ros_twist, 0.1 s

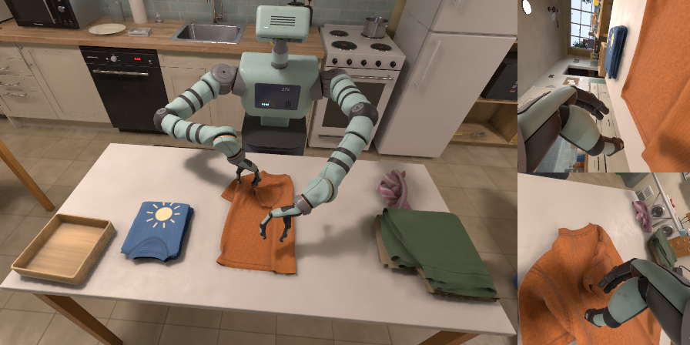R 479 -92 892, 16 -14 -98, -12 98 -16, 36, tips 12 15 104, 18 64 105, 4 64 105. L 715 16 912, 59 -20 -78, 0 97 -25, 41, tips 12 -13 104, 18 -66 105, 3 -66 105. Base. Camera 1162 -9 1610, -72 -4 -70, -8 100 2

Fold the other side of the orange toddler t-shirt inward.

right_twist: {linear: {x: 0.049, y: 0.036, z: 0.038}, angular: {x: 0.06, y: 0.02, z: -0.12}}
right_gripper: {position: 0.036}
right_thumb: {thumb_x: 0.000, thumb_y: 0.000, thumb_z: 0.000}
right_index: {index_x: 0.000, index_y: 0.000, index_z: 0.000}
right_middle: {middle_x: 0.000, middle_y: 0.000, middle_z: 0.000}
left_twist: {linear: {x: -0.076, y: 0.110, z: 0.083}, angular: {x: -0.22, y: 0.27, z: 0.41}}
left_gripper: {position: 0.042}
left_thumb: {thumb_x: 0.000, thumb_y: 0.000, thumb_z: 0.000}
left_index: {index_x: 0.000, index_y: 0.000, index_z: 0.000}
left_middle: {middle_x: 0.000, middle_y: 0.000, middle_z: 0.000}
cmd_vel: {linear: {x: 0.000, y: 0.000}, angular: {z: 0.00}}
